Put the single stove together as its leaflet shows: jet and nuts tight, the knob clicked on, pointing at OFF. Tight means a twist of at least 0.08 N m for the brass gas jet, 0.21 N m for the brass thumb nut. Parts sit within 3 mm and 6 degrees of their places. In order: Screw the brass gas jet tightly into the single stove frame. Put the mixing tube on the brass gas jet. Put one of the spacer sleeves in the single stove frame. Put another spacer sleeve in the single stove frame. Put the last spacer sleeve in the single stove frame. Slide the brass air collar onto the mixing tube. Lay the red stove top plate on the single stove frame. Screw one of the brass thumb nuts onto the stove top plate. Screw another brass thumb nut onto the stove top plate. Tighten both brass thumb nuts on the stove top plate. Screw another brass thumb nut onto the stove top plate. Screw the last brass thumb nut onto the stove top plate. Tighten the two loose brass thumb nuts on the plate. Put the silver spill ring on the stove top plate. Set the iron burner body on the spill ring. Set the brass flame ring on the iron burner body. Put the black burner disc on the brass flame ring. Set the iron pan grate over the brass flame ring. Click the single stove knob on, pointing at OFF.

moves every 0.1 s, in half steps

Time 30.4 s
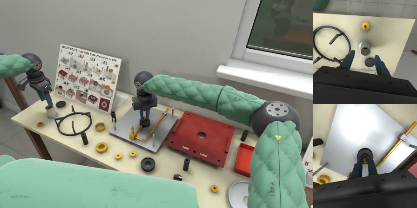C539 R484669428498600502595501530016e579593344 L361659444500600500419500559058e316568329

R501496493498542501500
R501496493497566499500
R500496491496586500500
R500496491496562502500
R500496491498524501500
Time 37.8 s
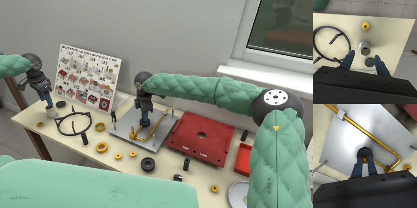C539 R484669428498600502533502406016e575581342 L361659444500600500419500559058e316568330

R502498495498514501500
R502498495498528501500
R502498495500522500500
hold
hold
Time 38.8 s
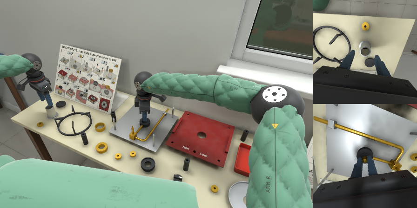C539 R484669428498600502506502400016e574578342 L361659444500600500419500559058e316568329

R502498495498514501500
R502498495498528501500
R502498495498522501500
hold
hold
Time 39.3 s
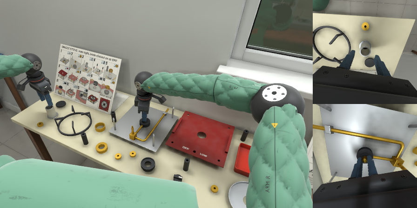C539 R484669428498600502493502400016e573577342 L361659444500600500419500559058e316568329

R502498495499516498500
R502498495497528499500
R502498495498522501500
hold
hold
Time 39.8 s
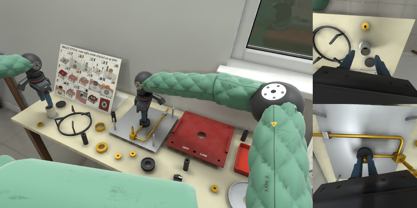C539 R484669428497600502479501402016e573576341 L361659444500600500419500559058e316568329

R500496496498488496513
R501496497497468495500
R501498497497434495500
R501498497499404498500
R499498498500392500500
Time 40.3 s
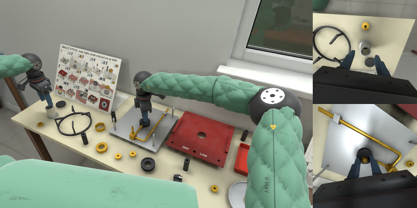C539 R485669428500600500533500406029e573580343 L361658444500600500419500559058e316568330

R499496498500386500500
R501496497500388500500
R501496497500388500500
R501498497502388499500
R499496498502388499500
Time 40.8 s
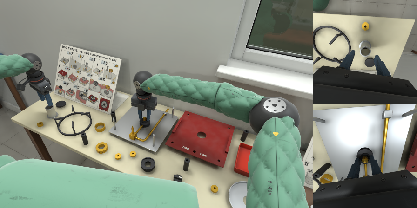C539 R485669428500600500598500481029e577589344 L361659444500600500419500559058e316568329

R501498497500386500500
R501496497500388500500
R500498496500386500500
R498498496500388500500
R499496498500388500500
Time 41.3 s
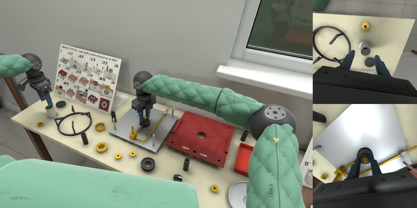C539 R484669428500600500566500575029e579597345 L361659444500600500419500559058e316568330

R501496497500388500500
R501496497500386500500
R501498497500386500500
R499498498500390500500e488520508
R499496498500390500500
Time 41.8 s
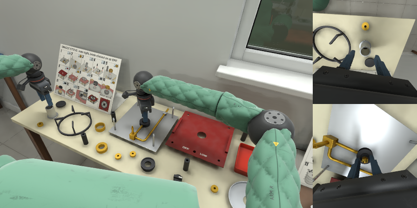C539 R484669428500600500468500595029e580602345 L361658444500600500419500559058e316568330

R498496496500388500500
R501498497500388500500
R501498497500390500500
R501498497500388500500
R501496497500388500500
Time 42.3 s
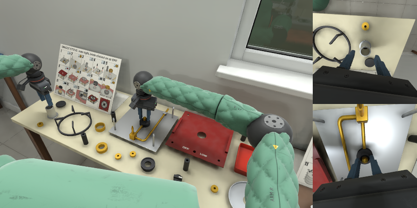C539 R484669428500600500402500520029e581606345 L361659444500600500419500559058e316568330

R501496497500388500500
R501496497500388500500
R499498498500404500485
R499498498500478500500
R500496496500562500500
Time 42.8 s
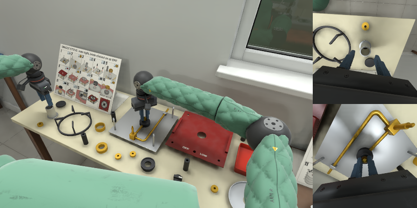C539 R485669428500600500411500455016e581608346 L361659444500600500419500559058e316568330

R500496496502604499500
R500496496500614500500
R500496496500614500497
R500496496500612500500
R498496496500610500500e485490505
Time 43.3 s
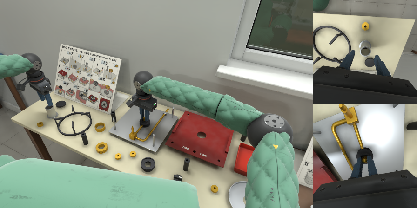C539 R485669428500600500420500560016e581606345 L361659444500600500419500559058e316568329

R498496496500612500500
R498496496500610500500
R498496496500610500500
R498496496500610500500
R498496496501610502500
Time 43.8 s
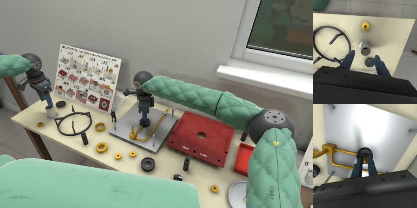C539 R485669428500600500500500600016e580601345 L361659444500600500419500559058e316568330

R498496496502610499500
R501496497500478500500
hold
hold
R501496497500486500500
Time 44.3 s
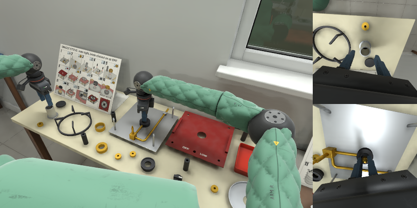C539 R485669428500600500510500600016e580601345 L361659444500600500419500559058e316568330

hold
R501496497500502500500
R501496497500514500500
R501496497500532500500
R501496497500496500500
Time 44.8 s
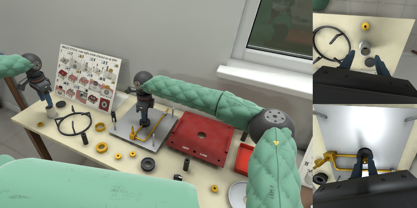C539 R485669428500600500522500598016e580601345 L361659444500600500419500559058e316568330

hold
hold
hold
hold
R501496497500518500500
R498496496500536500500
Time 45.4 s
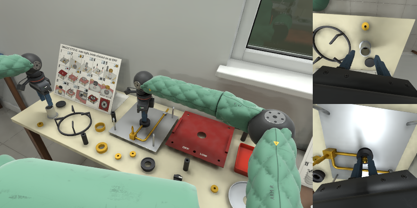C539 R485669428500600500517500599016e580601345 L361659444500600500419500559058e316568330

R498496496500544500500
R498496496500544500500
R500494496502540499500
R501494497502534499500
R500496496500522500500
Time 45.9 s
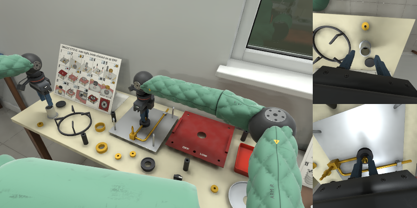C539 R485669428500600500551500586017e580599345 L361659444500600500419500559058e316568330

hold
hold
R500496496500500500512
hold
hold
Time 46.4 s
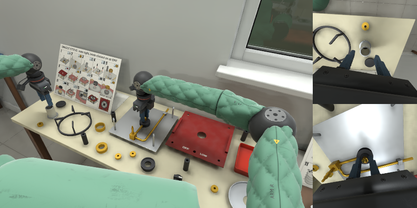C539 R485669428500600500554500584029e580599345 L361659444500600500419500559058e316568330

hold
R499494498 L501498497
R499482498 L499506498
R505468497 L500518500
R529454491500496500500 L500534500
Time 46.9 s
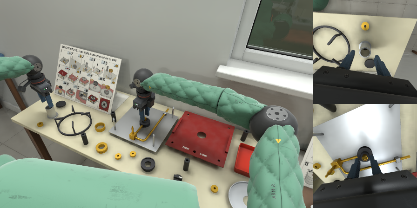C539 R485665428500600500554500584029e580597344 L361662444500600500419500559058e316568330

R559446485499490498511 L500546500
R594456478497476493500 L502546499
R612476474495462489500 L502536499
R622488474495458489500 L499524498
R627492474495460489500 L499514498500500500478
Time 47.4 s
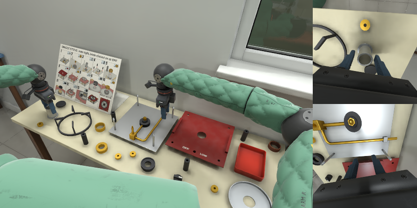C539 R513658422508600498528500596040e597592335 L361672445500600500419500559058e316571334

R623494471497464488500
R624494473497466488500
R627492474497464488500
R625492475499464489500e560492450
R623492475501464488500e559490446
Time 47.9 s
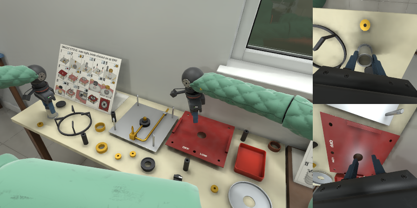C539 R543657417517599500498500600040e616589321 L361673445500600500419500559040e316571334

R623494475501464488500e556492445
R625494475501464488500
R623492475502464490500
R623494475502464490500
R620494477504466489500
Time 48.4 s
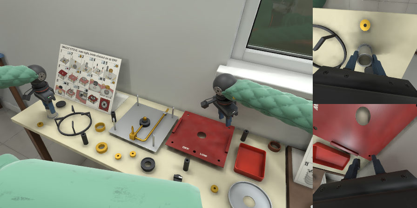C539 R580656410525596511462500592040e634587302 L361673445500600500419500559040e316571335

R611496479506464489500
R597498481507464490500
R579502485504474494500
R560508487503486496500e520508471
R536512492 L499498498
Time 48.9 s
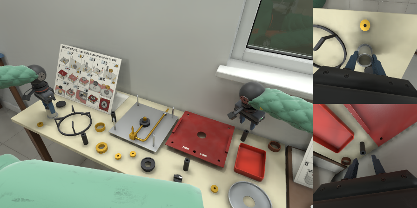C539 R601657407527594520442499581040e645589286 L361673444500600500419500559040e316571335

R515508495
R506504495
R503500496
hold
hold
L501482497
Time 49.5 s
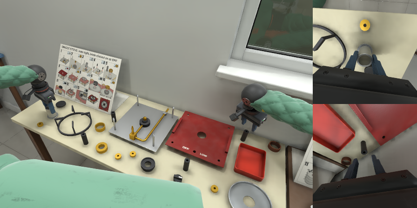C539 R603659407528594520442499581040e646589284 L361673445500600500419500559040e316571335

L503466496
L515438495
L532416492
L560416487500498500500
L590432484500496500500
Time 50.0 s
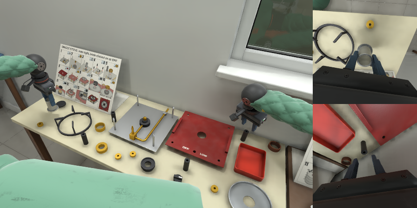C539 R603659407528594520442499581040e646589284 L366659444500600500419500559040e317568332

L613460482500496500500
L618480482500496500500
L619490482499496498500
L621492481499496498500e513532571
L620494479502494499500
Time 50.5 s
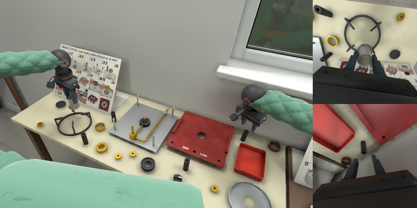C539 R603659407528594520442500581040e646589285 L400652439500600500417500555040e320570344

L620494479
L623494480499496498500
L623494480499496498500
L623494480499496498500
L619494480500496500500
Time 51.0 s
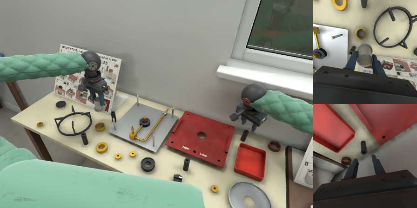C539 R603659407528594520442500581040e646589284 L429651435500600500415500552040e327583366

L604494482500496500500e542620608
L588494485e547634600
L581494484501496497500
L575496485
L567496487500498500500
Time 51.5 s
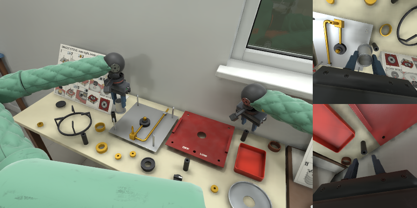C539 R603659407528594520442500581040e646589284 L457650431501600500413500549040e339615391

L563496488
L567496488501498502500
L579498485500496500500
L584500485500496500500e610588561
L573502486e586550546
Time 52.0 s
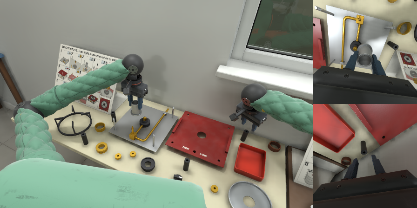C539 R603659407528594520442500581040e646589284 L476651429500600500411500547040e363646408

L552504489e556524529
L532506492e527506516
L514506496e512498507
Le508504503
L501498497
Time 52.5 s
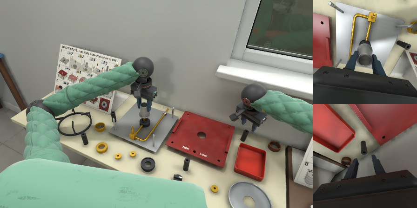C539 R603659407528594520442499581040e646589284 L485653428500600500411500546040e370648412

hold
hold
hold
hold
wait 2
L499506498e500496500
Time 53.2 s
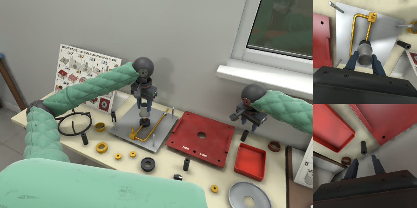C539 R603659407528594520442499581040e646589284 L485653428500600500411500546040e370648412

L500516500e490488498
L500524500e488482497
L501528497e485482496
L501522497e488484497
L501514497e493490499
